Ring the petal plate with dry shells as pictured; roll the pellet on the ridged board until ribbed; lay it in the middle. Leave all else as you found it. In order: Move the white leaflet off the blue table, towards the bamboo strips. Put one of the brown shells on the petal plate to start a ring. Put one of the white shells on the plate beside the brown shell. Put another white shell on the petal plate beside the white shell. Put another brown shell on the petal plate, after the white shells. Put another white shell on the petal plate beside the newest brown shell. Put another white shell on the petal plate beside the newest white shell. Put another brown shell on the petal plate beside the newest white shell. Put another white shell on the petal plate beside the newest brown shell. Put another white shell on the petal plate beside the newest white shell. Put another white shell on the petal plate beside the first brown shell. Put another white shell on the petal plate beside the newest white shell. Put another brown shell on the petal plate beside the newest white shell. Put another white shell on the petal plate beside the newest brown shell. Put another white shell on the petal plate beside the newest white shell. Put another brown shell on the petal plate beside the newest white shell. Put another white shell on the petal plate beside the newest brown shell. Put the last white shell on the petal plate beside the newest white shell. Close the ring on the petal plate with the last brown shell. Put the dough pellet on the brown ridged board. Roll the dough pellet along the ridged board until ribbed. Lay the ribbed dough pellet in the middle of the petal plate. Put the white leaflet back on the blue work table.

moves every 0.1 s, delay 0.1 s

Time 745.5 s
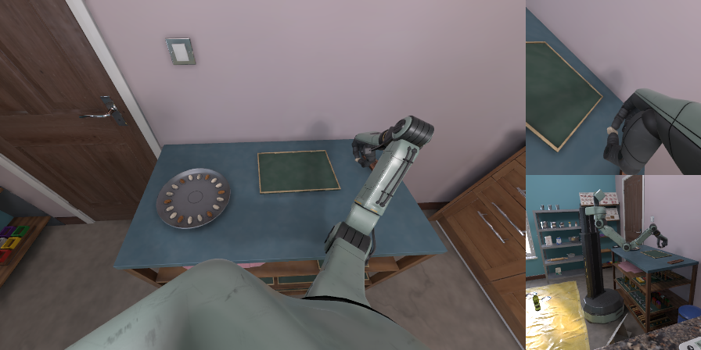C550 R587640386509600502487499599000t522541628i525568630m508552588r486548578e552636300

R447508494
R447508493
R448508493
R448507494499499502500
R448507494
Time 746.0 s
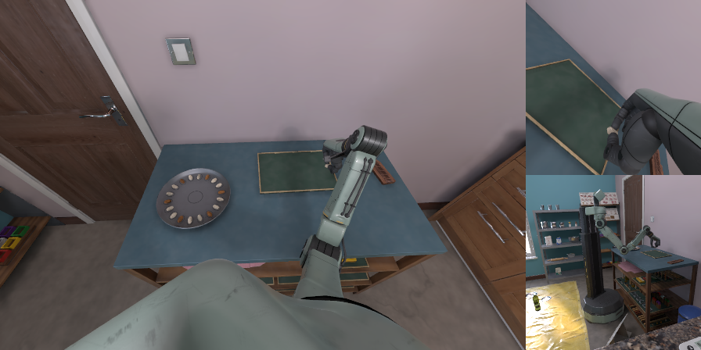C550 R555645382507600501485500599000t522541628i525568630m508552588r486548578e537646296

R448508493
R448508493
R448508493499500502500
R448507493
R448506494500499501500
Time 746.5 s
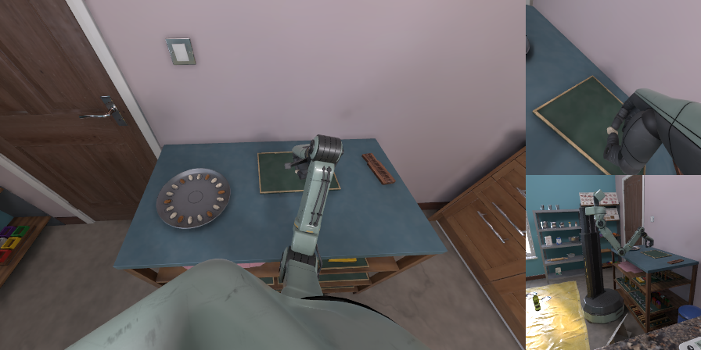C550 R529649378505600501485500599000t522541628i525568630m508552588r486548578e522653291

R448505493500499501500
R448503493
R449501493
R449500493499499502500
R448500493
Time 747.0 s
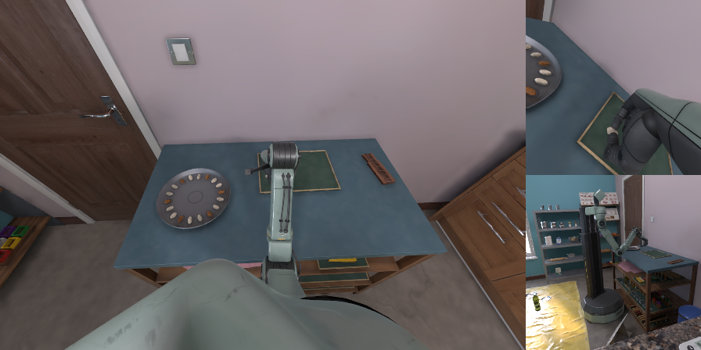C550 R500650374504600500484500599000t522541628i525568630m508552588r486548578e508656287

R448500494
R448500494500500501500
R448500493
R449500493500499502500
R449499493
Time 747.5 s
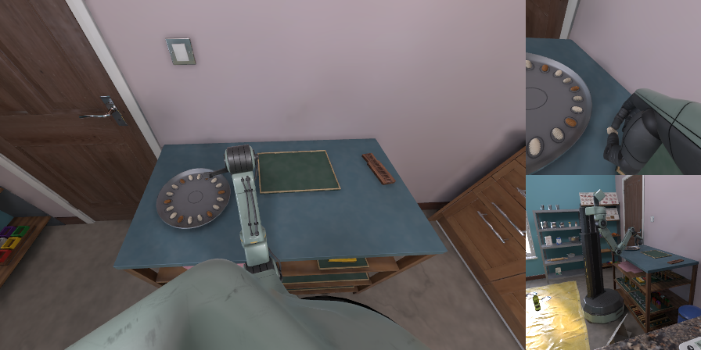C550 R470651370502600500484500599000t522541628i525568630m508552588r486548578e495656285

R448500493
R448504493500500501500
R449507493
R451512494500499502500
R455518494
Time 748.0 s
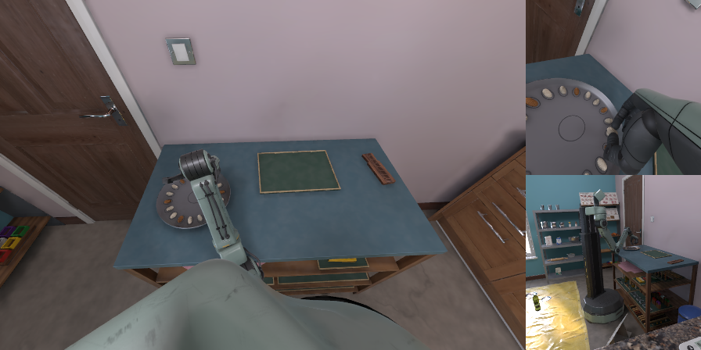C550 R442654366501600500483501599000t522541628i525568630m508552588r486548578e483654283

R465523495
R477527497
R489526498
R497523499
R500518500
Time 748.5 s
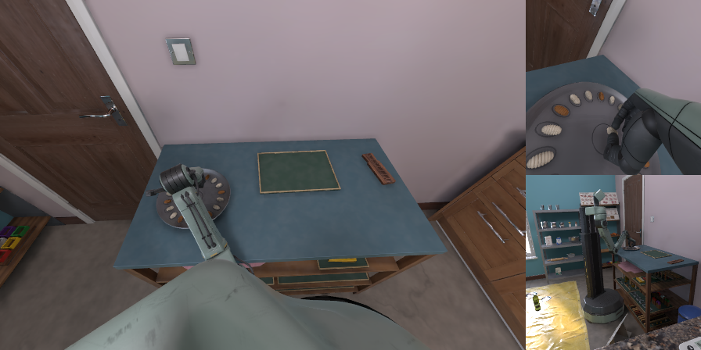C550 R430667365500600500483501599000t522541628i525568630m508552588r486548578e481657277

R501512500
R501506500t500499500i500501500m500500501r500500501
Rt500496500i499506500
Rt500494500i499509500m500500502r500500502
Ri499509500
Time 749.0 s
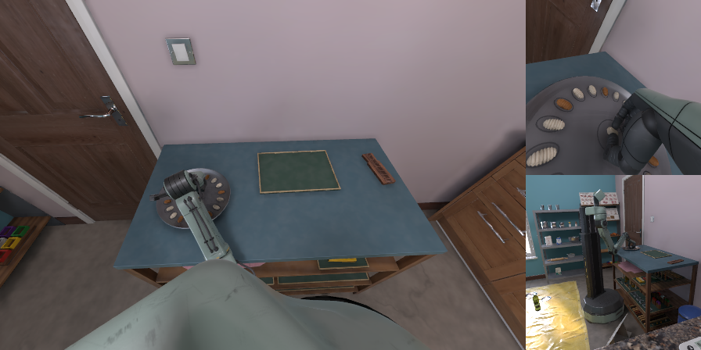C550 R430671365500600500483500599007t522537628i524575630m508552589r486548579e483658276

hold
hold
hold
R500495500
R500489500
